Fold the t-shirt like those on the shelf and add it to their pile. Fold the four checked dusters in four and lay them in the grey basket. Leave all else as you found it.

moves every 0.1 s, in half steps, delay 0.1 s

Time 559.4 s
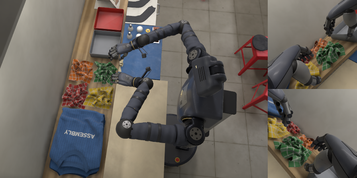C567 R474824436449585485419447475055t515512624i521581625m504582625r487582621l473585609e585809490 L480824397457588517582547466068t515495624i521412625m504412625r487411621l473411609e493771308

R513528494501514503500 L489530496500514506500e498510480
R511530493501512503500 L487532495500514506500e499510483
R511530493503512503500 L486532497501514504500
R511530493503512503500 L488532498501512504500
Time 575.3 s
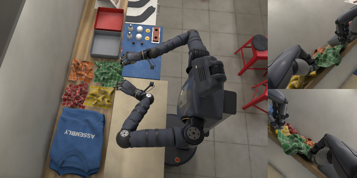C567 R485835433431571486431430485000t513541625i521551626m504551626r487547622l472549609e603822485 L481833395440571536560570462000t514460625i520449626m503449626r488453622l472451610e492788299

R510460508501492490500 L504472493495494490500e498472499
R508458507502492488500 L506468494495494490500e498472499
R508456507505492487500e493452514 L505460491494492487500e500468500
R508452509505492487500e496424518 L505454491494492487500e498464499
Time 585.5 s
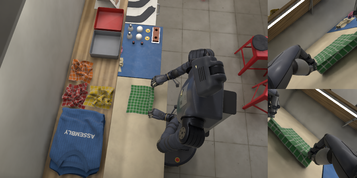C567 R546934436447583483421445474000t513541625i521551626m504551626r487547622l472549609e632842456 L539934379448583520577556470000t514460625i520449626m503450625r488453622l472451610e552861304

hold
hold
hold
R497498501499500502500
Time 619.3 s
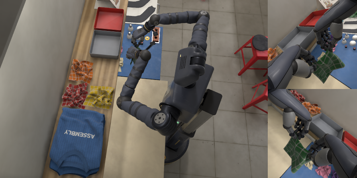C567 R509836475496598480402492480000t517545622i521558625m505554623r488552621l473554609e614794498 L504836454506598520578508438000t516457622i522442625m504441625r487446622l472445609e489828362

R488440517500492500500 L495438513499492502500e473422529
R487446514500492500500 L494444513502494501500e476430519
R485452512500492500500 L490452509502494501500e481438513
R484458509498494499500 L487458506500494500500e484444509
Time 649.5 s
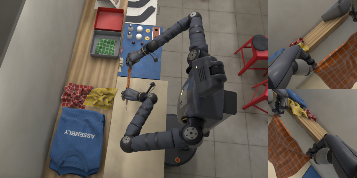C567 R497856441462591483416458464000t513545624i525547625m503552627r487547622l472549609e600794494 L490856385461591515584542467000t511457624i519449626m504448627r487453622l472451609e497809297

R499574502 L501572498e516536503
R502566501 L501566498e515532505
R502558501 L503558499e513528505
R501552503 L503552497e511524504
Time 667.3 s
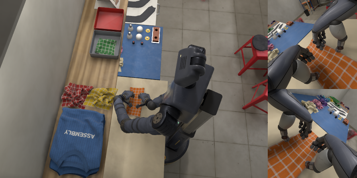C567 R519939406482598501476494597042t515518624i521575625m504575625r488576622l472578609e602863411 L498940409517598496449506414042t515481624i521425625m504425626r488424622l472423609e494848331

hold
R500506500 L503504499500498500500
R500510500499500502500 L504510499501496498500
R497514501 L504514499499496497500
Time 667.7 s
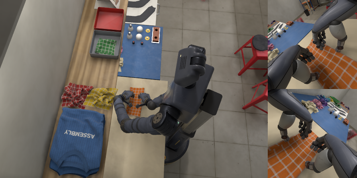C567 R519940406483598501475494597042t515518624i521575625m504575625r488576622l472578609e602863411 L499940409517598496449506414042t515481624i521425625m504425626r488424622l472423609e495848331

R497514501499500504500 L504514499499496497500
R497514501 L505514498499498497500
R497514501 L503514497
R498510499 L502510501500498500500
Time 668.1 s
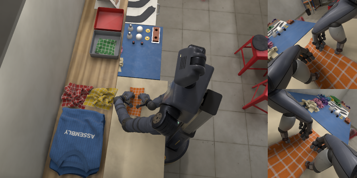C567 R518943406480598501476494597042t515518624i521575625m504575625r488576622l472578609e601863411 L500943408519598496451506413042t515481624i521425625m504425626r488424622l472423609e497849333

R500508500 L500508500
R500508500 L500508500
R500508500 L500508500
R501506498
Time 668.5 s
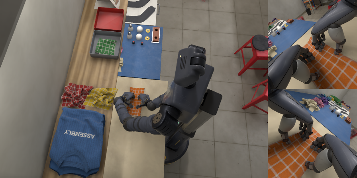C567 R518945406480598501476494597042t515519624i521575625m504575625r488576622l472578609e599863411 L500945409519598496452506412042t515482624i521425625m504425626r488424622l472423609e498850335

L501508498
R500506500
hold
L501508498
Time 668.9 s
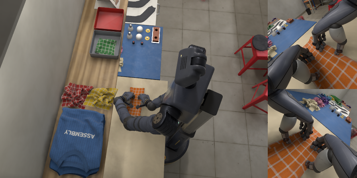C567 R518945406480598500476495597041t515520624i521575625m504575625r488576622l472578609e599863411 L500945409519598496452506412042t516482624i521425625m504425626r488424622l472423609e499850335

hold
Rt500500501i500498500m500498500r500498500l500498500 Lm500501499r500502500l500502500
R499506502502500501500t501506499m500499500r500495500l500495500 Lt499493499i500503499m500503499r500506500l500506500
Rt501513498i500494500m500497500 Lt500486498i500507499m500504499
Rt502521495i500491498m500496499r500496500l500496500 Lt501478496i500510499m500506499
Rt501519495i500490498m500495499 L501506498503500497500t501481496i500509499m500505499r500503500l500502500
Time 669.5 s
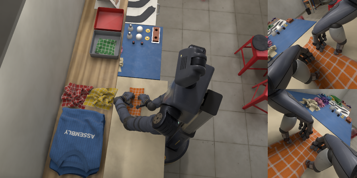C567 R518945406480598501476494597034t516524624i521573625m504574625r488572622l472574609e599863411 L500945409519598496452505412035t516477623i521428624m504427625r488429622l472428609e499850335

R503504499502500501500t501514496i500492498m500494499r500496500l500496500 Lt501486496i500508498m500506499r500505500l500504500
R503504499504500501500i500494499m500494499r500496500l500496500 L499504496501500498500t500493498i500507498m500506499r500506500l500505500
Rt500503500m500495500r500495500l500496500 L499504496501500498500t499499501i500504500m500505500r500506500l501505500
R501504498502500501500t500502500i500497500m500496500r500495500l501496500 L499504496501500498500r500506500l501504500
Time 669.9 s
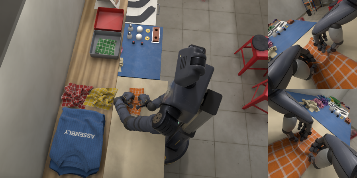C567 R518946406479598503476492597007t517543619i521562623m504568624r488569621l472570609e599863411 L500945409520598498452508413007t517458619i521439623m504434624r488433621l472432609e499850336

L499504496501500498500m500502501l500504500
R501504498502500501500t500501500i500498500m500498500r499495500l500496500 L499504497501500498500t500502501m500502500r500505500l500504500
Rt499500501m500498500 L499504497501500498500t500503501r499505500l500504500
R503504497502500501500t500502500i500497500m500498500 L498504495503500499500t500502501m500502500
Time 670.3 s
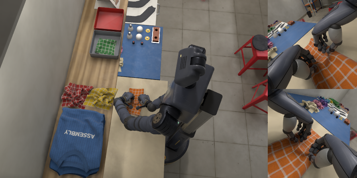C567 R518946406479598505475490596002t517545619i521560623m504564624r488565622l473566609e598863410 L500945409521598499452510413005t516459621i521440624m504438624r488437621l472437609e500850336

Rt500505499i500496500m500497500r500497500l500498500 Lt500499500i500501500m500502500
R503504499503500499500t500506498i500496499m500497500r500496500 L498504495501498498500t500496499i500503500m500502500r500502499
R503504499504502499500t500507498i500495499m500497500l500497500 L497504497503498499500t501489496i500506499m500504499r501503499l500501500
R503504499504502501500i500494498m500497499r500495500 L495504496503500499500t501489496i499507498m500504499
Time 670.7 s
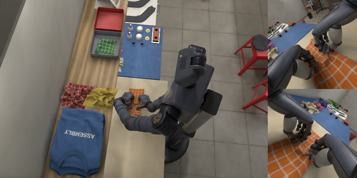C567 R518946406479597507475488596000t517546620i521559624m504561624r487563622l472563609e598863410 L500945409522597502452513413004t516460621i521441624m504440624r487440622l473440609e500851335

Rt500507497i500493498l500498500 Lm500504499l500502500
R504504499500500500500m500497499r500496500l500498500 L497502497501500498500t501491496i499506498m500504499r500501500l500502500
Rt500507497m500498500r500496498 Lt501490496i500507498m500504499l500502500
Rr500496498 Lm500504499
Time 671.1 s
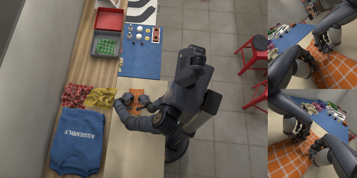C567 R518945406478597509476486596000t517548619i521559624m504558623r487560622l472560609e597863409 L500945409524597503452515414000t516457621i520443624m504441624r488441621l473441609e501851336

Ri499492498 Ll500501500
R503504499500500500500t501507498m500498500l501499500 Lt501489496i500508498m500505499r500501500l500501500
hold
Rt501507497i499491497m500497499l500498500 Ll500501500
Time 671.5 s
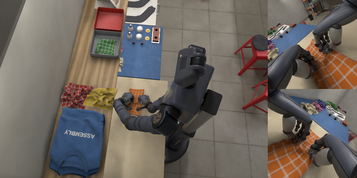C567 R518946406478597509476485596000t516548620i521558625m504558624r487557620l472559609e597863409 L500945409524597504452515414000t516457621i521443624m504442624r488441621l472443609e501851336

Rt501508497m500496499l500498500 Lt501488495i499509497m500506498l500502500
Lt501487495r500501500
hold
Ri500490496l500499500
Rt501509496 Li500510497m501506498r500501500
R503502499 Ll500501500
R503498499i499491497 L496500499i500510496
R502492501 L497496497t501486494
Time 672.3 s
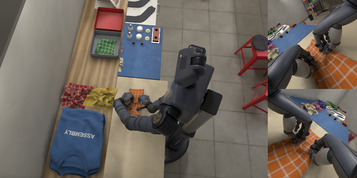C567 R518946406478597509476485596000t516549620i522557624m504557624r487556620l472556609e597863409 L500945409524597504452515414000t516457622i521443625m504443625r488443621l472445609e501851336

R502486501 L497494497i499510496m500506498r500501500
R500486500t501507497 L498490499
R500490500t501499500i499497499m500502500r500504501l499505501 L499488502
R502492501498500499500t500482503i500509500m500511501r500512501l499512501 L500490500r500501500
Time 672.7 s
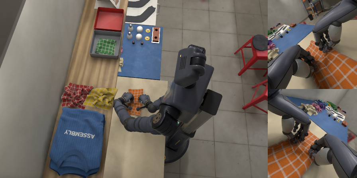C567 R518943406478597509476486596000t516550620i521557625m504557624r487556620l472556609e599863409 L500944408524597503452515413000t517457622i521443625m504444625r488444621l472446609e500851334

R502494501t499471504i500516500m500516501r500513501l500516500 L500494500
R500494500496500499500t500473504i500516501m500515501r500511500 L502496501e491496495
R500494500494500498500r500509500l501509499 Lr500501500e492496497
Rl501506500 L500498500
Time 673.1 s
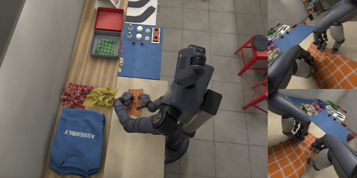C567 R518942406479597507476487596030t515526624i521570625m504571625r487569621l472571610e600863410 L500942408524597503452515413000t516457622i520443625m504444625r488445621l472446609e498850332

R500496500496500501500t500498500
R502496501494500498500l500502500 Lr500501500
R502498501496500499500
R502498501498500499500
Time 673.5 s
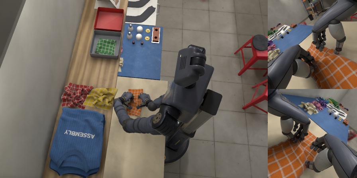C567 R519941406480598503476492597039t515520625i521574626m504574625r487575621l473576610e602863411 L500942408524597503452515413000t516457622i520443625m504444625r488446621l472446609e498850332

Lr500501500
R500500500
hold
Lr500501500
Rt500497500i500503500m500503500r500503500l500503500
R498504499 L500504500
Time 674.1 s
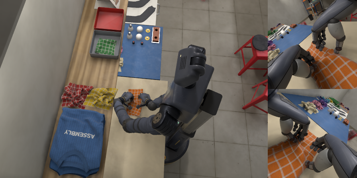C567 R519941406480598503476492597039t515520625i521574626m504574625r487575621l472577609e602863411 L500942408524597503452515413000t516457622i520443625m504444625r488447621l472446609e498850332

R498510499r500502500 L500506500r500501500
R498512499 L500508500
R496512499 L500508500
R496512499498500499500 L502508501r500501500
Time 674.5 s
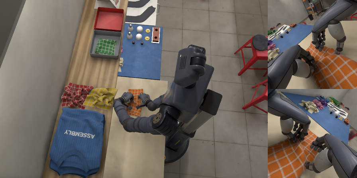C567 R518943406480598503476492597045t515517625i521577626m504577625r487577621l472579609e601863410 L500944408524597503452515413000t516457622i520443625m504444625r488448621l472446609e499850333

R499512497 L500510500
R501510498 L500508500
R500510500 L500506500
R500508500 L499504497497500503500t500491497i500507498m500503499r499498500l500498500
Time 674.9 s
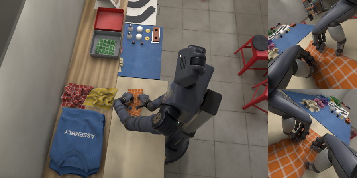C567 R518945405480598502476493597045t515517624i521577626m504577625r487577621l472579609e599863410 L500945409524597503452515414000t516457622i520443625m504444625r488449621l472446609e500851335

L499504496495500502500t499502500i500500499m500498499r499492501l500494500
R502508501 L498504495495500502500t499511502i501495500m500494500r500491501l500493500
L498504495495500502500r500490501l500494500
Lt499513502i500492501m500492501r500487501l500493500
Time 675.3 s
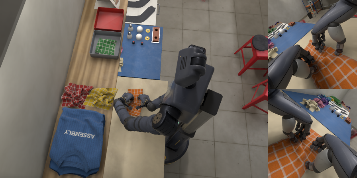C567 R518945405480598501475494597044t515518624i521577626m504577625r487577621l472579609e599863410 L500945408522598501452512413006t516462623i521441625m504441625r488444621l472440609e499850335

Rt500498500 L499504496497500501500t499512502m500493501r500488501l500493500
L499504496496500501500t499515501i500496500m501492500r500488500l500493500
L498504495496500501500t499515502i500497500m500496500r500493500l500495500
L498506495497500501500t499515501i500497500r500499500l500496500
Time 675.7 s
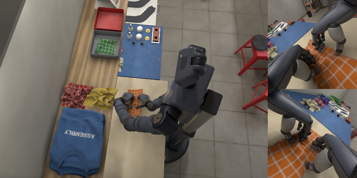C567 R518945405480598501475494597044t515518624i521577626m504577625r487577621l472579609e599863410 L500945408521598499452509413022t516470623i521435625m504432625r488430621l472432609e499850334

L498506493497500501500t499515501i500495500m500498500r499500500l500496500
Rt499498501 L497506490497500501500t498514501r500501500
L496506492497500501500t498515501i500496500m500497500r500498500l500496500
L496506492497500501500
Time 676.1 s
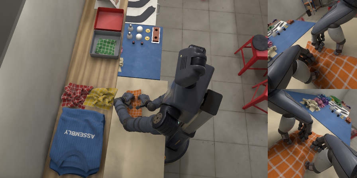C567 R518945405480598501475494597045t515517624i521577626m504577625r487577621l472579609e599863410 L500945407520598497452508413035t516479624i521430625m504430625r488429621l472428609e498850334

Rt499497501 Lt498512500i500496500m500496500r500496500l500496500
L497508490t498509500i500497500
L497508490499500502500t498507500i500498500r500498500
Rt499497500 Lt499503500i500501500m500501500r500502500l500502500
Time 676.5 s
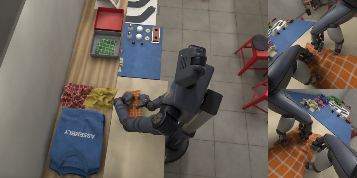C567 R518945405480598501476494597045t515517625i521577626m504577625r487577621l472579609e599863410 L500945407520598496452506413045t515486624i521426625m504426625r488425621l472424609e498850333

Lt500493500i500504500m500503500r500506500l500506500
Lt500484498i500507499m500505499
Rt499496500 Lt501479497i500509498m500505499
L501506498501500498500t500484498m500504499r500503500l500503500
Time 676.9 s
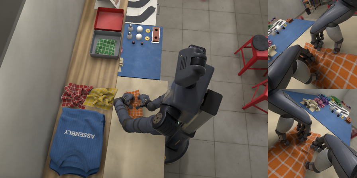C567 R518945405480598501476494597045t515517624i521577626m504577625r487577621l472579609e599863410 L499945406519598496452505413032t516477623i521431625m504429625r488430621l472429609e497850332

Rt499496500 Lt500495500i500504500m500504500r500505500l500504500
Lt499502501i500501501r500506500l500505500
Lt499504501l500505500
L499504497t499504501m500502500r500504501l500504500
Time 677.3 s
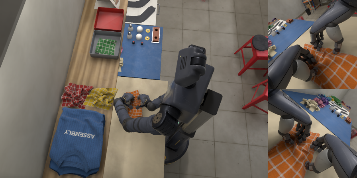C567 R518945405480598501476494597045t515517624i521577626m504577625r487577621l472579609e599863410 L499945406519598496452506413018t516468622i521436624m504433624r488436621l472434609e498850333

Lt499504501r500503501
Ll500502500
Lt500503501m500501501r500502500
Rt498497501 Lt500503501i500499501
hold
Li500500501r500502500l500501500
Li500501500m500501500l500502500
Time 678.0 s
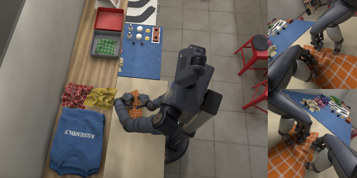C567 R518945405480598501476494597045t515517625i521577626m504577625r487577621l472579609e599863410 L499945406519598496452506413021t516471623i521435626m504436625r488440621l472438609e498850333

R502508501t498496500 Lt499502501
Li500501500r500502500
hold
Lt499501500i500501500m500501500l500501500
hold
Lr500501500
R503502499 L499500497i500501500
R503496499 L499494497
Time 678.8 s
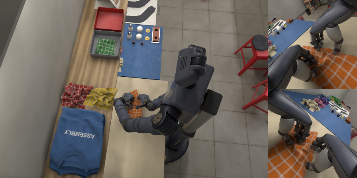C567 R518945405480598501476494597046t515516625i521577626m504577625r487577621l472579609e599863410 L499945406519598496452506413019t516471624i521437626m504438625r488442621l472440609e498850333

R502488501 L499486497
R502482501t500501500e506498508 L498480499
R504480501t501503500 L498480499t500502501i500496500m500496500r499493500l500494500
R506478502500498500500 L499480497500498500500t500509501i500488500m500489500r500488500l501487500
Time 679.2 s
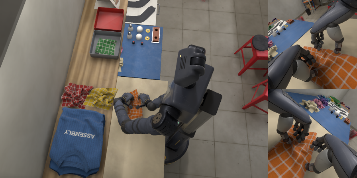C567 R518942405480598502475493597048t513514625i521577626m504577625r487577621l472579609e600863411 L499942406519598496452506413019t515472624i521437626m504438625r488442621l472440609e496849330

R513478505500494500500t501502500 L496478494500496500500i500489500m500489500
R516478508502492501500 L494476492500494500500r500491500l501490500
R521478507500492500500 L494478492500494500500r500493500l500493500
R521478507500492500500 L494478492500494500500
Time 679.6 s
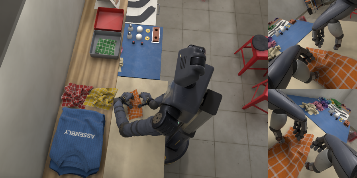C567 R521937407480598501471493596046t514516625i521577626m504577625r487577621l472579609e605863413 L498937404519598496455506411039t515480625i521426626m504426625r488430621l473427610e493847324

R517482506500494500500 L494482492500494500500
R511488504500496500500 L496486494e486490485
R508494503
L498498499
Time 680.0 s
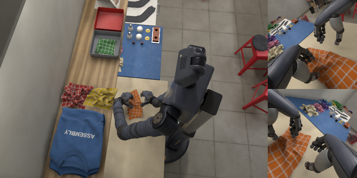C567 R525934408480598500467493594046t514516625i521577626m504577625r487577621l472579609e611862416 L497933403519598497458506410040t515481625i521426626m504426625r488426621l473423610e490846320

hold
hold
L501504490501496503500t500496500i500504500m500503500r500503500l500502500
L503508480501490504500t501494499i500503500m500501500l500504500
L504512470502488507500t501487498i500506499m500502500r500503500
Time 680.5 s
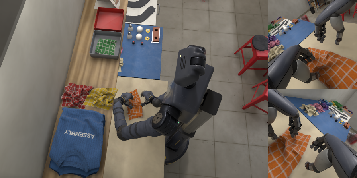C567 R525934408480598500467493594046t514516625i521577626m504577625r487577621l472579609e611861417 L497934402519598498459506409039t515480625i521427626m504427625r488426621l473423610e490845318

L503512465503488510500t500497499i500502499
L505514461501486509500t500502500i500501500m500502500
L505514461501486509500i500498500
L503514465501486509500
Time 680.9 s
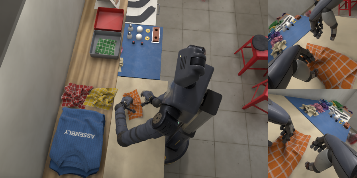C567 R525934408480598500467493594046t514516625i521577626m504577625r487577621l472579609e611861417 L497936395513599500468504405029t515473624i521431625m504429625r488429621l473427610e490845309

L504516470502488507500i500499500
L503514478502492505500
L503516484501496504500
L500516494
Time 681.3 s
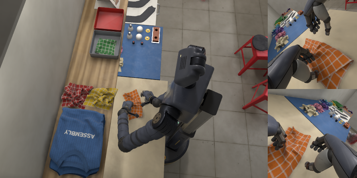C567 R525934408480598500467493594046t514516625i521577626m504577625r487577621l472579609e611861417 L498940388507600503476504403032t515476624i521429625m504430625r488429621l473427610e492846301

L499518497
L500516500500498500500
L500516500
L500514500
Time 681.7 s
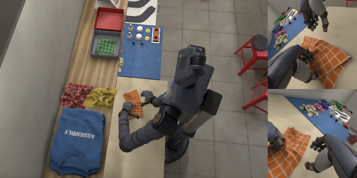C567 R525934408480598500467493594046t514516625i521577626m504577625r487577621l472579609e611861417 L498943387506600503477504403032t515476624i521429625m504430625r488429621l473427610e494847302

L500512500
hold
Lt499498500i500502500m500502500r500502500l500502500
L502506501t500494500i500503500r500505500l500505500
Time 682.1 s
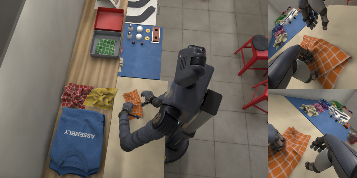C567 R525934408480598500467493594046t514516625i521577626m504577625r487577621l472579609e611861417 L498945387506600503478504403032t516476624i521429625m504430625r488429621l473427610e495848303

L501504503502502501500t501486497i500507499m500503499
L503504503t501479495i500510498m500505499r500504500l500504500
L503504503503500499500t501482495i500510498m500506499r500504500l500504500
L501502504505500498500m500505499r500504500l500504500
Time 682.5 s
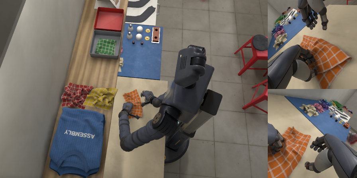C567 R525934408480598500467493594046t514516625i521577626m504577625r487577621l472579609e611861417 L498946388506600503477504403015t516465622i521436624m504433624r488434621l472432610e495848303

L501500503t500494498i500505498m500505499r500504500l500505500
L501500503504500499500t500495499i500505499m500505500r500504500l500504500
L501500503504500499500m500504500
L501500503504500499500t500495499m500503500r500503500l500502500
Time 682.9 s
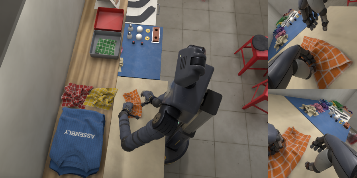C567 R525934408480598500467493594046t514516625i521577626m504577625r487577621l472579609e611861417 L498946389507600506477508403001t517456619i521441623m504439623r488439621l472437610e497849303

L501502504505500498500t500493497i499507498m500504499r500503500l500503500
L502502505505500498500r500503500
L502500505504500499500t500492497i499508498m500504499l500503500
L501500504r500502500
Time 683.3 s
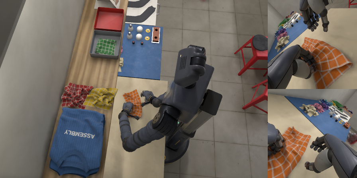C567 R525934408480598500467493594046t514516625i521577626m504577625r487577621l472579609e611861417 L499946390508599510477512403000t517456620i521442624m504441624r488442622l472440610e499850303

L500500506
Lt501491496i500508497m500504499r500502500l500501500
Lt501490496l500501500
Li500509497
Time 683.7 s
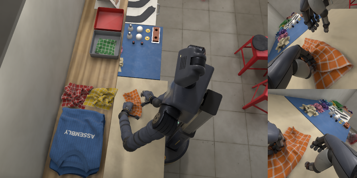C567 R525934408480598500467493594046t514516625i521577626m504577625r487577621l472579609e611861417 L499946391508599511477513404000t516456621i520442624m504442624r488444622l472442610e499851303

hold
Lm500504499l500501500
Lr500501500
L500496500
L502492501t501489496l500501500
L500490500i500510497m501504498e489490496
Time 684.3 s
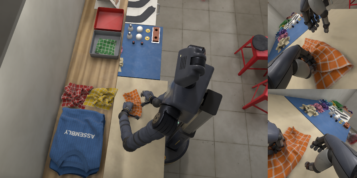C567 R525934408480598500467493594046t514516625i521577626m504577625r487577621l472579609e611861417 L499945391508599511477512404000t517456621i521442625m504443624r488446622l472444610e499851303

L500490500e488490498
Lm500505498r500501500e494496498
Lt500488495l500501500
L500500500
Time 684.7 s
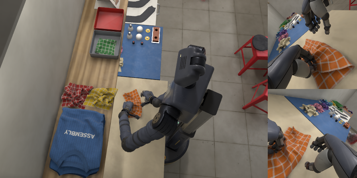C567 R525934408480598500467493594046t514516625i521577626m504577625r487577621l472579609e611861417 L499944391508599511477513403000t517456621i522442625m504443624r488447622l472444610e497849303

Li499511496
Lr500501500
L500496494500498500500
L498490489500494500500
L495486484500492500500
